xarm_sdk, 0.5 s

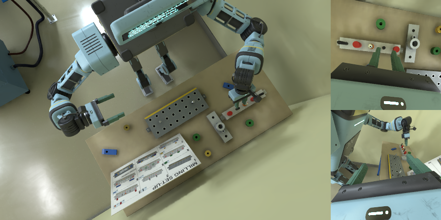R 311 -296 247, 7 97 -22, 90 3 43, 110. L 589 214 119, 44 -4 -90, -9 -100 0, 30. Base. Camera 558 -179 1199, -12 6 -99, 52 86 -2
right.set_servo_cartesian([311.4, -296.4, 246.9, 117.3, -61.2, 151.6])
right.set_gripper_position(850)
left.set_servo_cartesian([589.1, 214.1, 119.1, -179.9, -26.3, -5.2])
left.set_gripper_position(233)
base.move(0.0, 0.0, 0.0)

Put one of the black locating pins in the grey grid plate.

right.set_servo_cartesian([311.1, -296.4, 247.0, 117.2, -61.2, 151.6])
left.set_servo_cartesian([589.5, 216.5, 100.0, -180.0, -25.9, -4.1])
base.move(0.0, 0.1, 0.0)
